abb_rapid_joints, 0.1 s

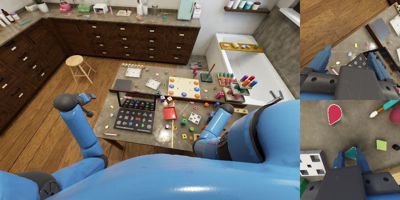R joints 54 9 85 0 -94 -18, 325 -549 25, 1 0 -100, -58 -81 0, 32. L joints 11 8 135 0 -108 15, 505 302 306, 55 11 -83, 41 -90 15, 94. Torso joints 802. Base. Camera 99 -13 864, 53 -10 -84, -18 -98 0
T_ROB_R: MoveAbsJ [53.8,9.0,84.9,0.3,-93.7,-18.2], vmax, fine, tool0;
T_ROB_R: g_MoveTo 31.7;
T_ROB_L: MoveAbsJ [11.5,7.6,134.8,0.0,-108.1,15.4], vmax, fine, tool0;
T_ROB_L: g_MoveTo 94.0;
Set_torso [801.7];
Set_base [0.0,0.0,0.0];

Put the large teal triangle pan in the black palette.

T_ROB_R: MoveAbsJ [53.7,9.0,92.4,0.3,-101.1,-18.6], vmax, fine, tool0;
T_ROB_R: g_MoveTo 28.0;
T_ROB_L: MoveAbsJ [11.5,7.6,134.8,0.1,-108.1,15.4], vmax, fine, tool0;
Set_base [0.1,-0.1,0.0];
